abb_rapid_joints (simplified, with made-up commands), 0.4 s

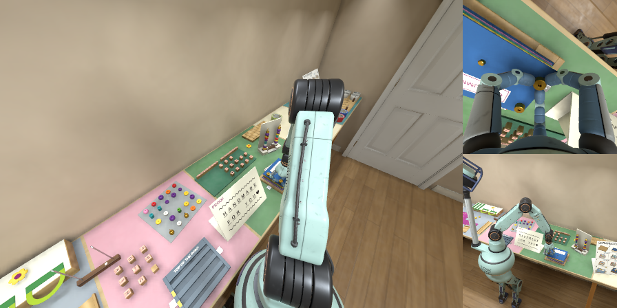R joints 63 38 111 11 27 -166, 194 -423 51, 0 -2 -100, -5 100 -2, 19, tips 0 -17 133, 16 9 133, -15 8 133. Torso joints 302. Base. Camera 28 149 741, 51 -54 -67, -73 -69 0
MoveAbsJ [63.2,37.9,111.4,10.9,27.5,-165.8], v10, fine, tool0;
g_MoveTo 19.2;
Set_thumb [0.0,-17.5,132.5];
Set_index [15.5,8.7,132.6];
Set_middle [-15.2,8.5,132.8];
Set_torso [302.0];
Set_base [0.0,0.0,0.0];

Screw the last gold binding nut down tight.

MoveAbsJ [63.4,37.9,111.7,11.9,27.2,-127.0], v10, fine, tool0;
g_MoveTo 1.9;
Set_thumb [0.0,-14.8,129.6];
Set_index [10.1,5.4,128.5];
Set_middle [-10.0,5.4,129.0];
Set_base [0.0,-0.2,0.0];
